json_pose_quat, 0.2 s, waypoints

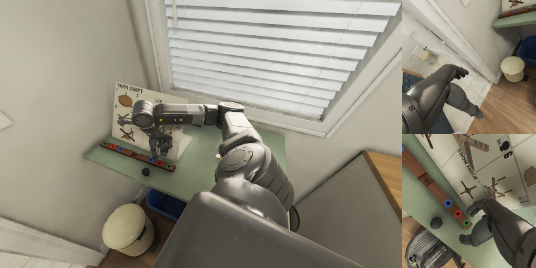R 368 -339 900, -29 41 -87, 24 -85 -48, 58, tips 15 10 125, 23 83 126, 6 83 126, -10 41 66, -21 39 60. L 400 296 1055, 0 0 -100, -91 42 0, 96, tips 15 12 123, 21 -106 124, 4 -106 125, -13 -107 122, -28 -104 102. Base. Head -62 43. Camera 44 -74 1402, 32 -65 -69, -89 -46 3
{"right": {"position": [0.368, -0.339, 0.900], "rotation": [0.231, -0.954, -0.152, 0.116], "gripper": 0.058, "thumb": [0.015, 0.010, 0.125], "index": [0.023, 0.083, 0.126], "middle": [0.006, 0.083, 0.126], "ring": [-0.010, 0.041, 0.066], "little": [-0.021, 0.039, 0.060]}, "left": {"position": [0.400, 0.296, 1.055], "rotation": [0.001, 0.536, -0.844, -0.001], "gripper": 0.096, "thumb": [0.015, 0.012, 0.123], "index": [0.021, -0.106, 0.124], "middle": [0.004, -0.106, 0.125], "ring": [-0.013, -0.107, 0.122], "little": [-0.028, -0.104, 0.102]}, "base": [0.000, 0.000, 0.000], "head": [-1.091, 0.742]}

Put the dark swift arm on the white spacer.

{"right": {"position": [0.472, -0.329, 0.904], "rotation": [0.141, -0.978, -0.109, 0.106], "thumb": [0.015, 0.011, 0.124], "middle": [0.006, 0.082, 0.126], "ring": [-0.010, 0.041, 0.065], "little": [-0.021, 0.039, 0.059]}, "left": {"rotation": [0.002, 0.536, -0.844, -0.001]}}
